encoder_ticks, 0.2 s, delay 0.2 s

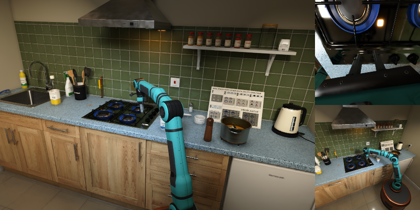R joints -61 17 76 -5 92 120, 438 648 81, 4 -12 -99, 85 52 -3, 33. Base. Camera -736 -373 720, 75 55 -36, 60 -80 3
1350,2238,2911,1989,3094,3414,33,0,0,2048

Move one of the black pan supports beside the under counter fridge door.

1340,2365,2693,2037,3137,3112,46,0,0,2048
